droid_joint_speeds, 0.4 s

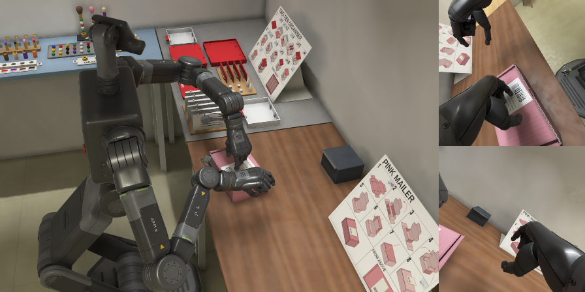R joints 11 48 -32 140 -12 -68 59, 436 -208 952, 57 0 -82, 82 1 57, 33, tips 15 14 124, 15 81 125, 6 44 74, -10 40 66, -21 39 60. L joints 71 26 -78 105 73 -74 -3, 391 5 894, -5 24 -97, -19 95 24, 29, tips 15 -16 124, 15 -77 125, 6 -44 75, -10 -41 66, -21 -39 59. Torso joints 304. Base. Camera 8 -1267 2088, 19 74 -65, 97 -25 1

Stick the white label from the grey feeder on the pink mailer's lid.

[0.00, 0.00, 0.00, 0.00, 0.00, 0.00, 0.00, 0.65, 0.000, 0.000, 0.000, 0.000, 0.000, 0.000, 0.000, 0.000, 0.000, 0.000, 0.000, 0.000, 0.000, 0.000, 0.000, -0.06, 0.01, -0.04, 0.12, -0.10, 0.01, 0.12, 0.69, 0.000, 0.000, 0.000, 0.000, 0.000, 0.000, 0.000, 0.000, 0.000, 0.000, 0.000, 0.000, 0.000, 0.000, 0.000, 0.000, 0.000, 0.000, 0.000]
